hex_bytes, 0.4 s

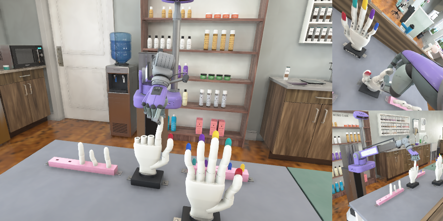R -15 270 649, 3 100 4, -28 5 -96, 2, tips 17 31 105, 18 64 105, 7 32 70, -8 29 65, -17 31 57. Base. Camera 1317, 1 32 95, 100 -3 0

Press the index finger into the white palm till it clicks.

8137DA7027F4801800DE67FF7C07F77FA8388017FA8238AE7F780A86B7EF804871800800800
